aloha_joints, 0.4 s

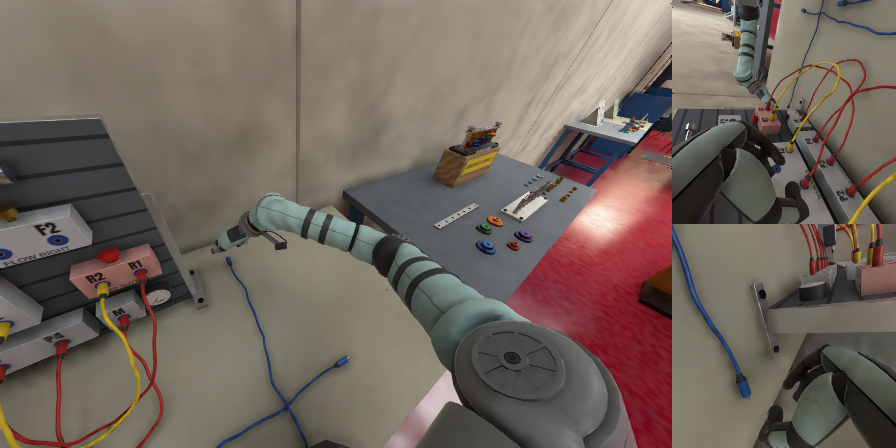R joints 61 43 -42 80 89 -57 -49, 654 -128 61, 57 -3 -82, 4 100 -1, 12, tips 14 22 90, 14 58 92, 5 36 62. L joints 9 80 24 124 123 -78 -35, 443 335 235, 56 11 -82, -17 99 1, 13, tips 15 -22 91, 14 -57 92, 6 -37 62. Torso joints 201. Base. Head -38 31. Camera 159 -54 532, 58 -52 -63, -60 -79 11
[0.165, 1.399, 0.421, 2.158, 2.141, -1.370, -0.610, 0.16, 0.015, -0.022, 0.091, 0.014, -0.057, 0.092, 0.006, -0.037, 0.062, 1.062, 0.747, -0.731, 1.400, 1.560, -1.003, -0.853, 0.15, 0.014, 0.022, 0.090, 0.014, 0.058, 0.092, 0.005, 0.036, 0.062, 0.201, 0.000, 0.000, 0.000, -0.656, 0.541]

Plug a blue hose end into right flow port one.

[0.163, 1.398, 0.423, 2.158, 2.141, -1.370, -0.611, 0.15, 0.015, -0.022, 0.091, 0.014, -0.057, 0.092, 0.006, -0.037, 0.061, 1.066, 0.667, -0.740, 1.288, 1.554, -0.958, -0.953, 0.15, 0.015, 0.022, 0.090, 0.014, 0.058, 0.092, 0.005, 0.036, 0.062, 0.201, 0.000, 0.000, 0.000, -0.656, 0.541]
